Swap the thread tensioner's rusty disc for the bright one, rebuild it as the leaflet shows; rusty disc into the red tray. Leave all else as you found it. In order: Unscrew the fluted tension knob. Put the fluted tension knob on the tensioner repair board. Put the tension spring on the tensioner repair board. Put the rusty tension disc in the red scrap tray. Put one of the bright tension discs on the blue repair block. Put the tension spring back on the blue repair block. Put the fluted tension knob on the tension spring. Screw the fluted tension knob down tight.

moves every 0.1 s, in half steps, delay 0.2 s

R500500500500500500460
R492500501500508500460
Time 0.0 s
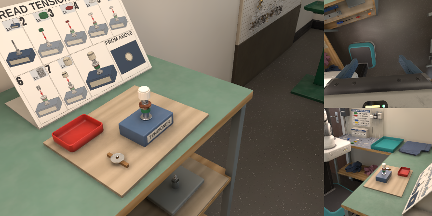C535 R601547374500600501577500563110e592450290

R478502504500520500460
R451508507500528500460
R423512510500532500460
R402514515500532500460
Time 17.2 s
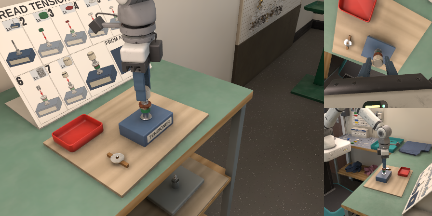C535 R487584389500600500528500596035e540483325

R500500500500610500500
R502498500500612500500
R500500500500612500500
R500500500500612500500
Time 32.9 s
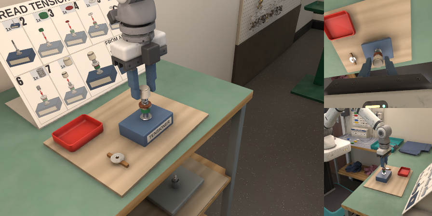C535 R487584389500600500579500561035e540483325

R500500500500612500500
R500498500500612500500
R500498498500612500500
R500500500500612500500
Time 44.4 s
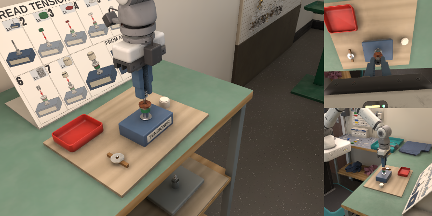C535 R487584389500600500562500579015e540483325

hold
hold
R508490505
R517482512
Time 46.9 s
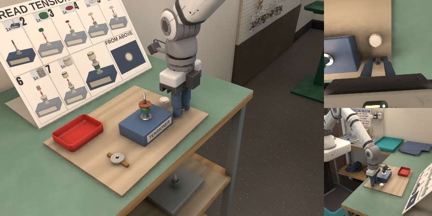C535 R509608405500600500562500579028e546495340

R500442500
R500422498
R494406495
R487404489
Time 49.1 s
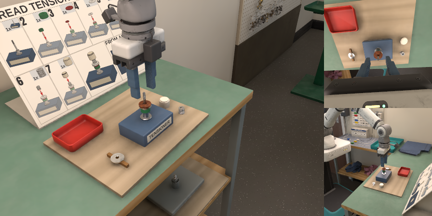C535 R487584389500600500562500579041e540483325

R500520500
R500510500
R500504500
hold
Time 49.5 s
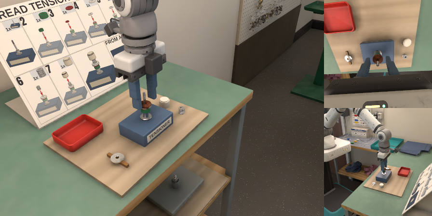C535 R487590389500600500562500579041e538486327

R500500500500500500495
hold
R500500500500500500495
R500500500500500500495
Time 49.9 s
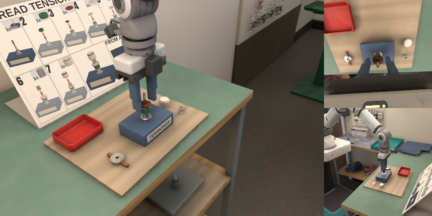C535 R487591389500600500562500579036e538486327

hold
R500498498500500500495
hold
R500498500500500500495
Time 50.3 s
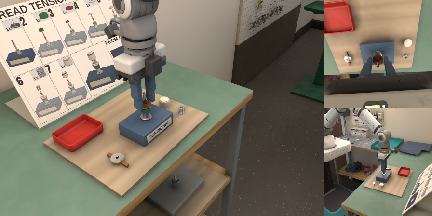C535 R487591389500600500562500579028e538486327

R500500500
hold
R500498500
R500488500
R500476500
R500466500
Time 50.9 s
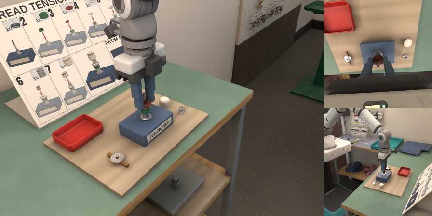C535 R487591389500600500562500579028e538486327

R500462500
R500468500
R502476498
hold
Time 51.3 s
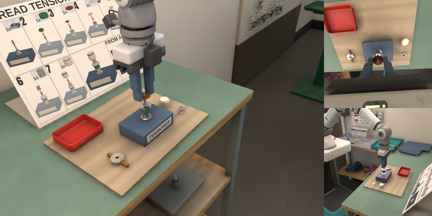C535 R487584389500600500562500579028e539483326

R500496500
hold
hold
R490494499
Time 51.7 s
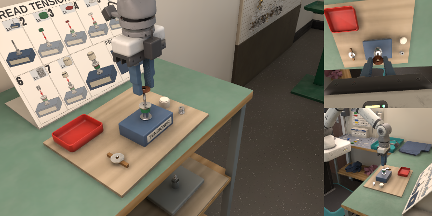C535 R487581389500600500562500579028e540482325

R474492495500498500500
R450492493
R431496491
R414506492500498500500
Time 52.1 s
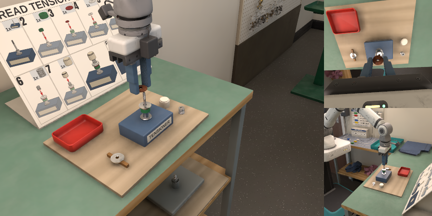C535 R483580388500600500561500579028e537484324

R408516491
R411532489
R415544490
R429554491
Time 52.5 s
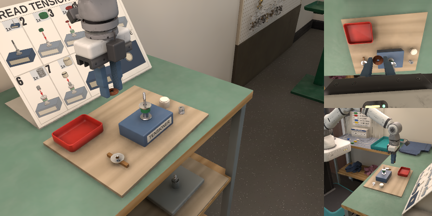C535 R465582386501600500560500580028e526496325

R442558494
R458552496502498502500
R470544497
R482530498
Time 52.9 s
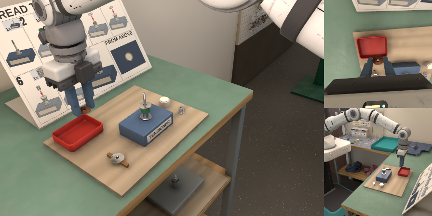C535 R452592384501600499560500580028e519508326

R490518497
R496508498
hold
hold
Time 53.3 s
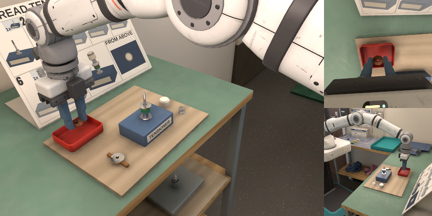C535 R447600384500600500560500580028e516515327

hold
hold
R500514500
R500530500
R500536500
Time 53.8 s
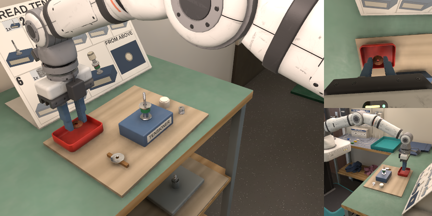C535 R447600384500600500560500580028e516516327

R502528500
R502516500
R500506500500500500510
R500502500500500500509
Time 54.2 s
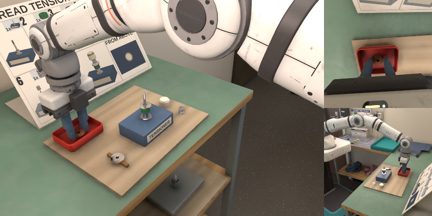C535 R447607384500600500560500580028e515519327

hold
hold
R500498500
hold
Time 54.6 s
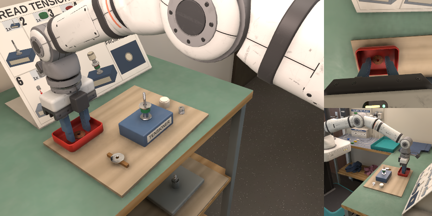C535 R447608384500600500560500580037e515519327

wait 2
R500488500
R500474498
R507456495
R513448487500500500503
R531460473
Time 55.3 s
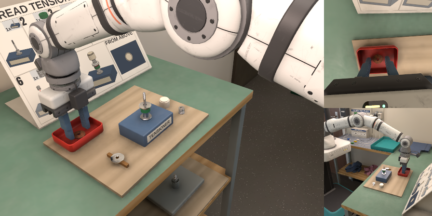C535 R447605384500600500560500580037e515518327

R551478455500502500500
R566490444
R572496439
R570502441
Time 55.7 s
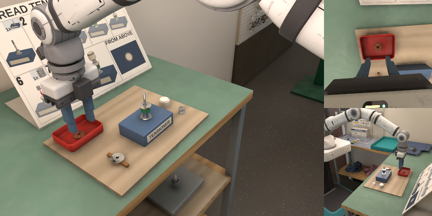C535 R455597377500600500560500580040e522497321

R562508446498502498500
R546518458
R531526473
R517526486
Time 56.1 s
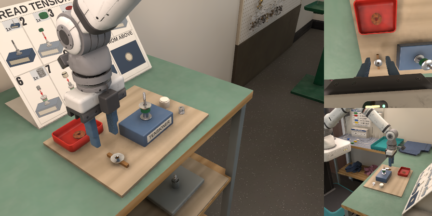C535 R468598366500600500561500579040e527486317

R507518495500502500500
R500510498
hold
hold
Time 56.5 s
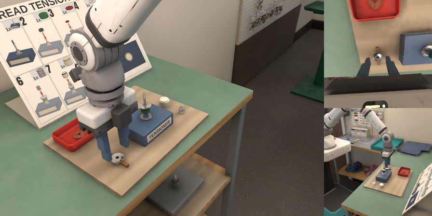C535 R472603362500600500562500579040e528485316

hold
R500508500
R502516500
R502518502
R500514500
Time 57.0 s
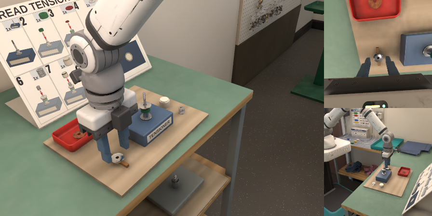C535 R472604362500600500562500579040e527486316

R500508500
hold
R500500500
R500500500500500500495
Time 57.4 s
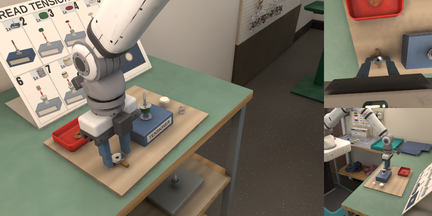C535 R472607362500600500562500579040e527487317

hold
hold
hold
R500500500500500500495
hold
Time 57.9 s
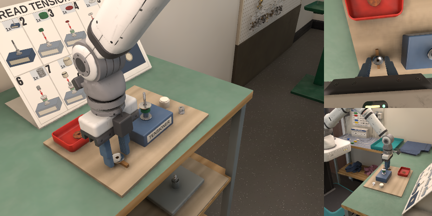C535 R473607362500600500562500579035e527488317

R500498500500500500495
hold
hold
hold
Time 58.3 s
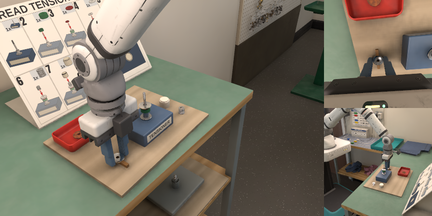C535 R473607362500600500562500579028e527488317

R500486500500500500495
R500468500
R500440498
R502418500
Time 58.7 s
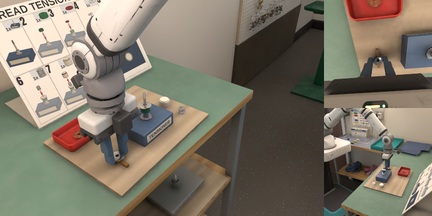C535 R472604362500600500562500579028e528486317

R507404511
R514406523
R527426549
R539450570
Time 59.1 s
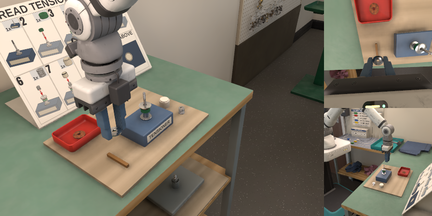C535 R473587364500600500562500579028e532479313

R546476583
R546494581
R540506568
R529512553
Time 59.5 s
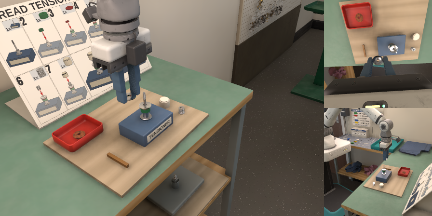C535 R482578379500600500562500579028e538477318

R517516532
R509516513
R504510502
hold
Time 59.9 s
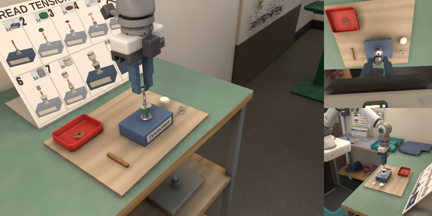C535 R487581389500600500562500579028e540482325

hold
R500500500
R500502500
R500506500
R500508500
R500510498
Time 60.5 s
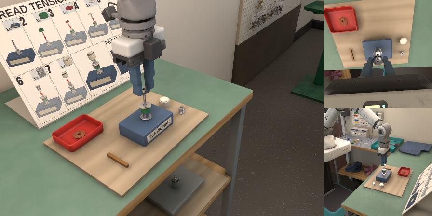C535 R487582389500600500562500579028e540482325

R500510498
R500510500
R500508500
R500508500
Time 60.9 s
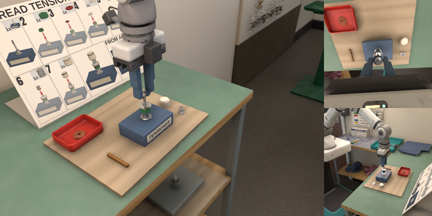C535 R487584389500600500562500579028e540483325

R500510500
R500510500
R500510500
R500510498
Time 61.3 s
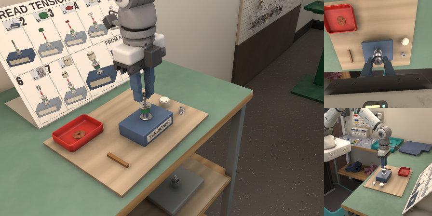C535 R487586389500600500562500579028e539484326

R500510498
R500508500
R500508500
R500510500
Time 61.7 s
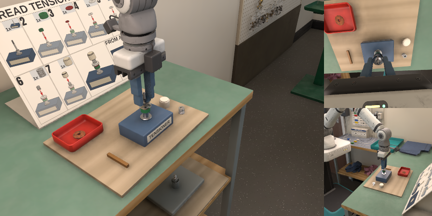C535 R487589389500600500562500579028e539485326

R500510500
R500506500
hold
hold
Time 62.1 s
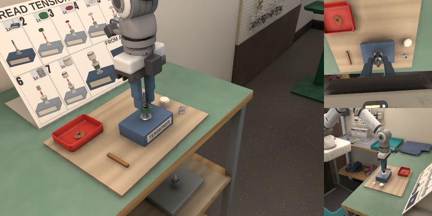C535 R487591389500600500562500579028e538486327

R502500500500500500510
hold
hold
hold
hold
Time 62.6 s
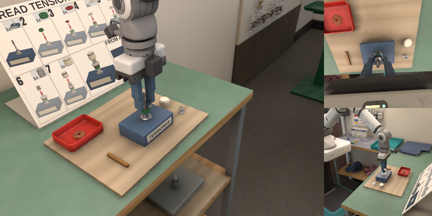C535 R487591389500600500562500579028e538486327

hold
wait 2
R500498500
R500486500
R500472500
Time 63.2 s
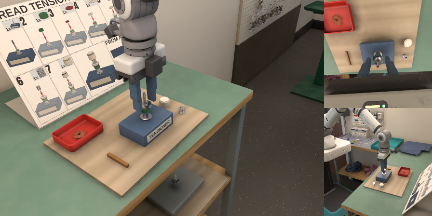C535 R487591389500600500562500579038e538486327

R500456500
R502448502
R519456512
R540472526500500500495
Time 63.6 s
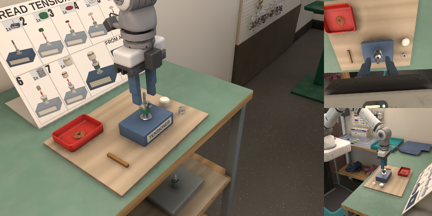C535 R487586389500600500562500579038e539484326

R560488542
R575500552
R575520552
R566542545500500500495
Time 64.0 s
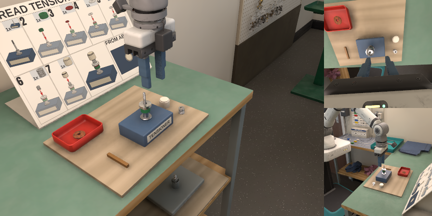C535 R494579395500600500562500579037e544481327

R541566530
R521578514
R508574503
R502560500
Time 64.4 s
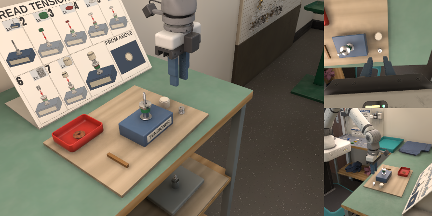C535 R508587404500600500562500579028e549485334

R500540500
R500524500
R500510500
hold
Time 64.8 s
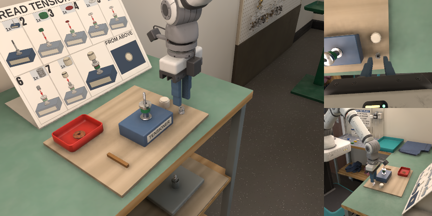C535 R509601405500600500562500579028e547491338

hold
hold
R500512500
R500526500
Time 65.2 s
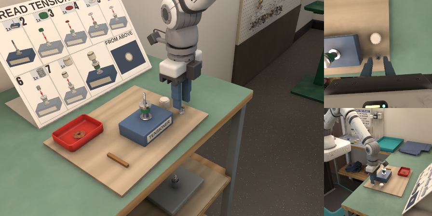C535 R509602405500600500562500579028e547491338

R500530500
R500522500
R500512500
R500506500
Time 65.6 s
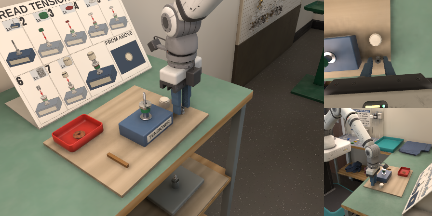C535 R509608405500600500562500579028e546494340

hold
R500500500500500500496
hold
hold
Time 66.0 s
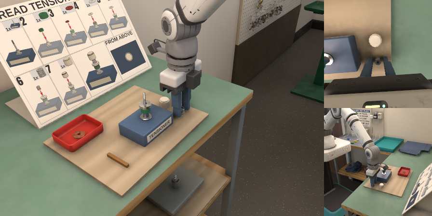C535 R509608405500600500562500579028e546495340

R500498498500500500496
R500498498500500500496
R500498500500500500496
R500500500500500500496
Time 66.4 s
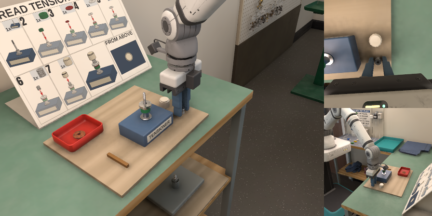C535 R509608405500600500562500579020e546495340

R500500500500500500496
R500500500500500500496
hold
R500500500500500500496
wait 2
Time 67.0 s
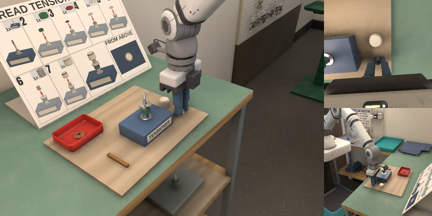C535 R509608405500600500562500579015e546495340

R500486500
R500468500
R502442498
R500420498
R494404495
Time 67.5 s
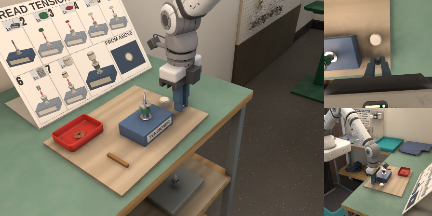C535 R509604405500600500562500579015e547493339

R485402490
R466418477
R445438462
R430466453
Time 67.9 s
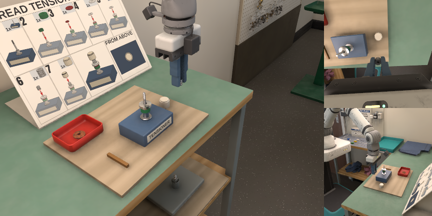C535 R505582402500600500562500579015e549482331

R427488449
R438504456
R453510467
R472516481
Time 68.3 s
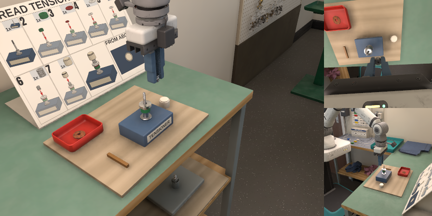C535 R492578393500600500562500579015e544481326

R487516491
hold
R500502500
hold
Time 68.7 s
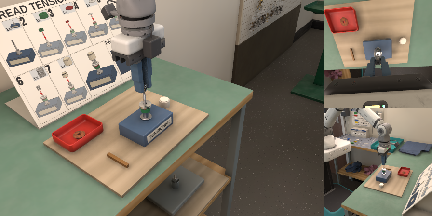C535 R487581389500600500562500579015e540482325

hold
hold
R502502498
R502504498
R500506498
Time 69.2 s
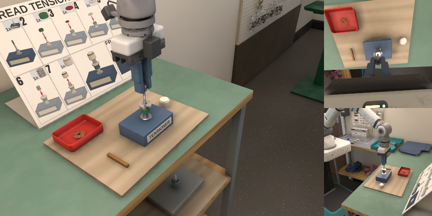C535 R487581389500600500562500579015e540482325

R500510500
R500510500
R502510500
R500510498
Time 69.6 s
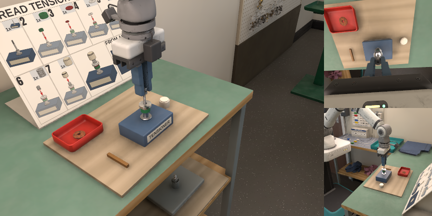C535 R487583389500600500562500579015e540482325

R500510500
R500510500
R500508500
R500510500
